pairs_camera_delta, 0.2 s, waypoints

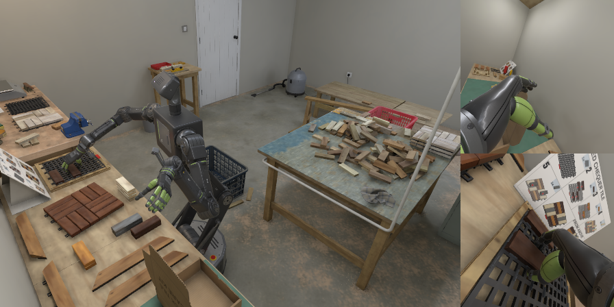R -998 100 1843, -28 71 65, -73 28 -62, 50, tips 14 15 124, 24 80 126, 7 80 126, -10 43 56, -22 42 51. L -314 174 1049, -65 65 -40, -60 -11 79, 96, tips 15 12 123, 21 -106 124, 4 -106 125, -13 -107 122, -28 -104 102. Base. Camera 1126, 1 -84 -54

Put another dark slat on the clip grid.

R: position x=+0 y=+0 z=-1 rotation rx=-0.1 ry=-0.1 rz=+0.1 grip=+6 thumb thumb_x=+1 thumb_y=-4 thumb_z=+0 index index_x=+0 index_y=+3 index_z=-1 middle middle_x=+0 middle_y=+3 middle_z=-1 ring ring_x=+0 ring_y=-2 ring_z=+5 little little_x=+0 little_y=-2 little_z=+5 | L: position x=+0 y=+0 z=+0 thumb thumb_x=+0 thumb_y=+0 thumb_z=+0 index index_x=+0 index_y=+0 index_z=+0 middle middle_x=+0 middle_y=+0 middle_z=+0 little little_x=+0 little_y=+0 little_z=+0 | base forward=+0 left=+0 turn_left=+0.0
